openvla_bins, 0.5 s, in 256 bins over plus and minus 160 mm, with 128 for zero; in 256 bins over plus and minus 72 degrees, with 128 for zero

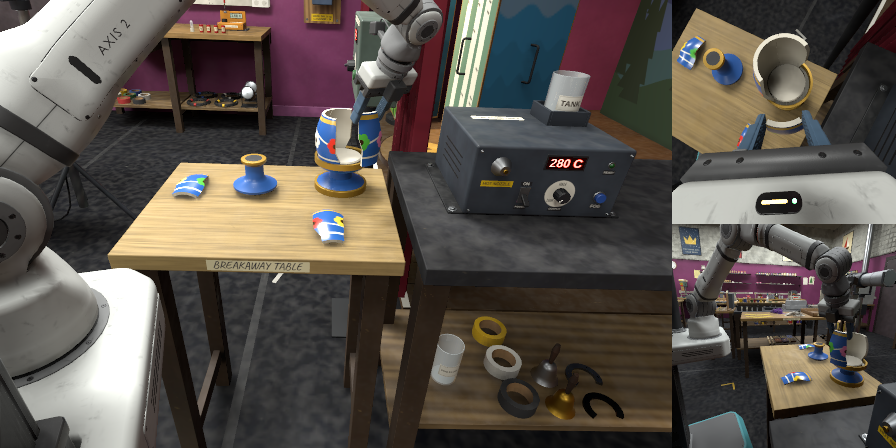R 67 -230 879, -31 54 78, 84 -23 49, 51. Camera 465, 4 -85 -52

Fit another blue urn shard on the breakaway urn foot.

134 111 160 137 91 113 97
